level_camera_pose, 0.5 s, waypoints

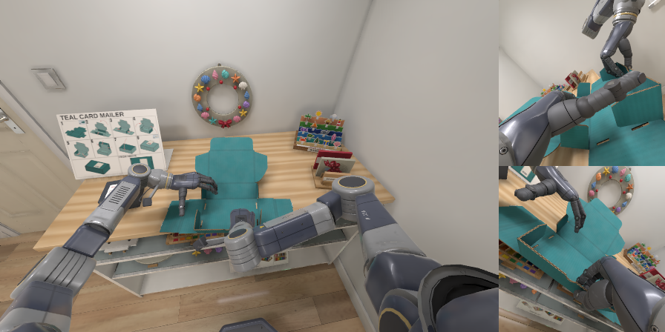R -38 565 298, 0 99 15, -8 -15 99, 0, tips 17 39 124, 24 52 126, 4 52 124, -13 50 122, -28 50 109. L -176 549 431, 46 89 8, -87 46 -14, 61, tips 123 -19 41, 21 -95 125, 4 -95 125, -13 -91 122, -33 -91 108. Base. Camera 1430, 0 67 74, 100 0 0
R491641324500599515492485599000t500500500i500500500m500500500r500500500l500500500 L456637358546589508413546486061t500500500i500500500m500500500r500500500l500500500 B500500500

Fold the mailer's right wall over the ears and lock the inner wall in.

R491641330500600505488495599000t502528487i495482492m501496499r501495498 L456637358546589508413546486062r501500500
